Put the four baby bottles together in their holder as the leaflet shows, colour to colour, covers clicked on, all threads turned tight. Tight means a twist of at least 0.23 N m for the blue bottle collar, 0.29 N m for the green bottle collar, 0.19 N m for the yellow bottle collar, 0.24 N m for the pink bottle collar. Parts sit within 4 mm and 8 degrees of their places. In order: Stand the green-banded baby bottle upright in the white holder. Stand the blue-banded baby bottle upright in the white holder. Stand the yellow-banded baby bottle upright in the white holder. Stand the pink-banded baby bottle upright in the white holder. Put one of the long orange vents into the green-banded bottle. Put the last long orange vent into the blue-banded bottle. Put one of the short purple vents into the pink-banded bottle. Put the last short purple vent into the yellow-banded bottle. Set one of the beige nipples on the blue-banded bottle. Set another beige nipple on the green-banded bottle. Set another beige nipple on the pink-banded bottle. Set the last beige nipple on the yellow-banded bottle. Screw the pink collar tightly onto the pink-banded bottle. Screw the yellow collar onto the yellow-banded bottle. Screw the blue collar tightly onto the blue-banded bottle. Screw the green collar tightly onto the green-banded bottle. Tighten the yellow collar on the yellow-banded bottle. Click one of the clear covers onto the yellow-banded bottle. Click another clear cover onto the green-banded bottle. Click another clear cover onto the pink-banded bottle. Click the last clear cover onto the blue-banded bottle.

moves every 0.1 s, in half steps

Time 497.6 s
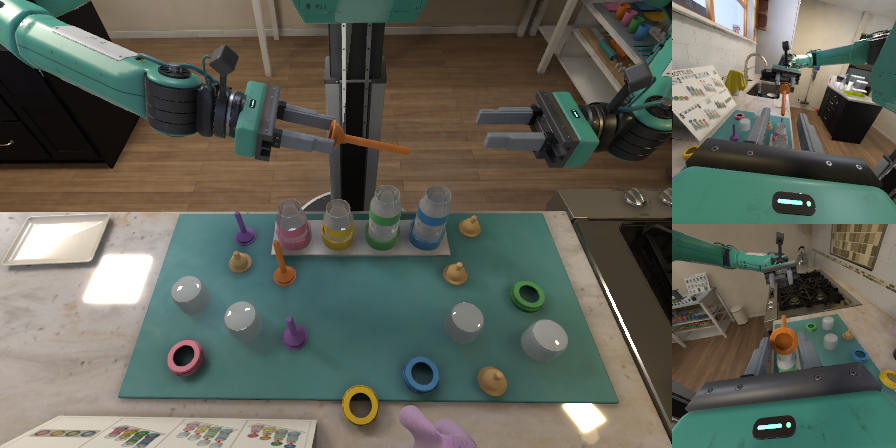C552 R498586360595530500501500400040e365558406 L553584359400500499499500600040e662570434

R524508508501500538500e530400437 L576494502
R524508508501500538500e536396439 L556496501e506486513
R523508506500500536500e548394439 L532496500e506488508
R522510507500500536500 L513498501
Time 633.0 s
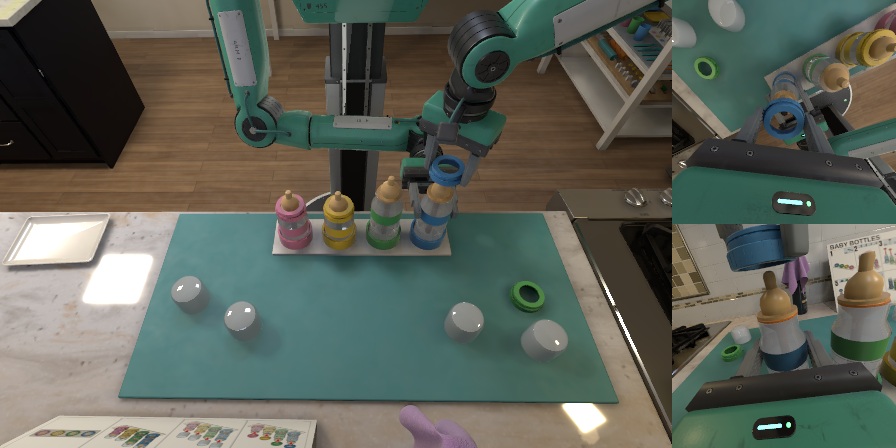C552 R545636361500503400400500500058e452633430 L545614367501600500416501554058e625515380

L498498501497396499500e500498500
L499498503498396501500
L498498504498396501500
L498498504499396498500e498504497
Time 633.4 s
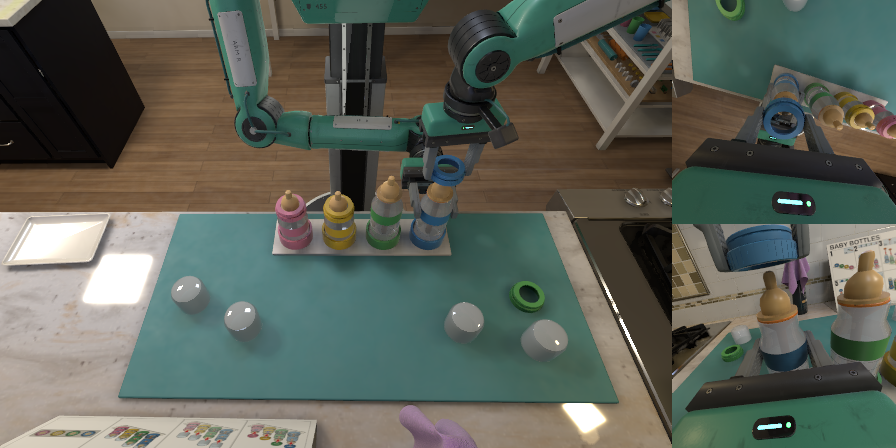C552 R545636361500503400400500500058e452633430 L545614367500600500401500488058e625516380

L498498501499394498500
L498498501497396499500e500498500
L498498501498394501500
L497498502498402501500
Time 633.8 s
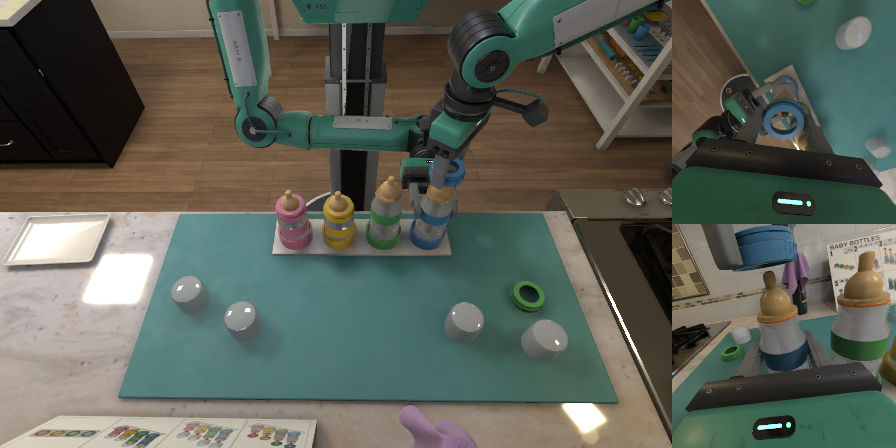C552 R545636361500503400400500500058e452633430 L545614367501600500446500416058e625516380

L498498504500440500500
L498498504500478500500
hold
hold
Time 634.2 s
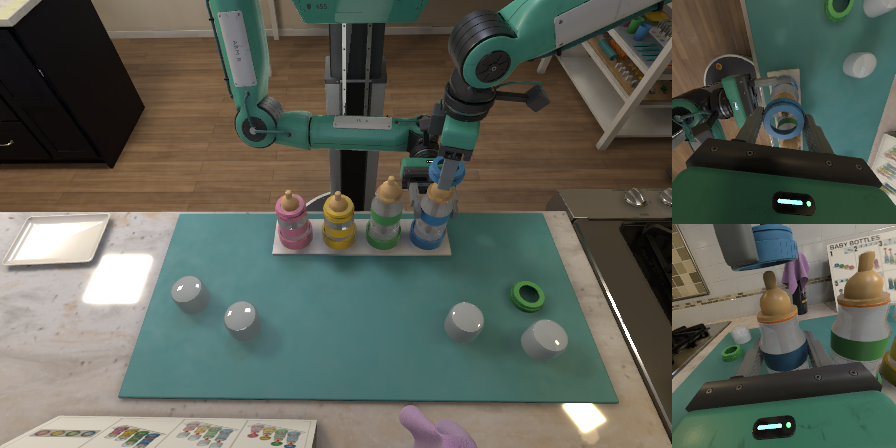C552 R545636361500503400400500500058e452633430 L545614367500600500471500404058e626517380

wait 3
L498498501
hold
L498500501e493496497
L498514501
L498532501498500501500
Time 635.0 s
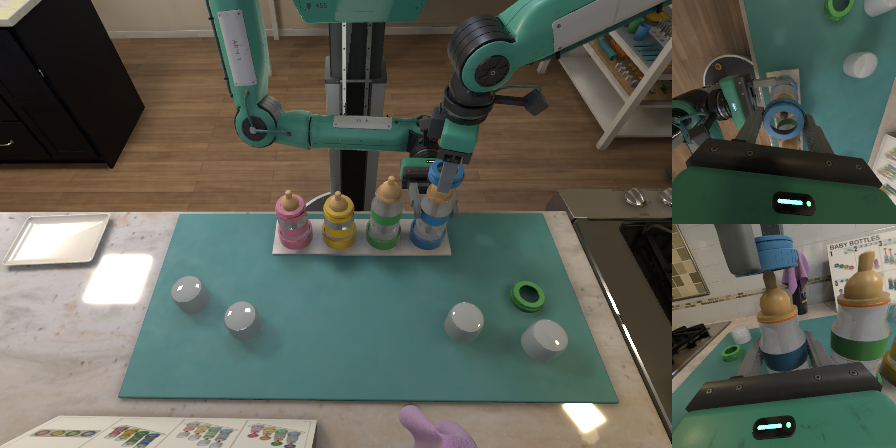C552 R545636361500503400400500500058e452633430 L545616367500600500471500404058e625516380

L498546501
L497548502e498544489
L497540502e506550494
Re500496493 L498526501e508538497
